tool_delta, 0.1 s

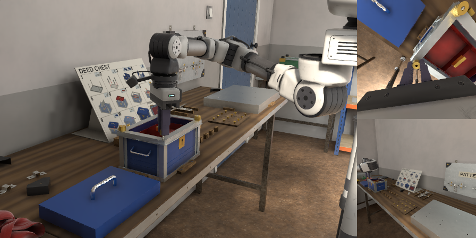R -35 291 886, -1 100 0, -37 0 93, 18. Base. Camera 445, 1 28 96, 100 -2 0

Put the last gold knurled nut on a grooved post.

R500500505500500500482 B500500500
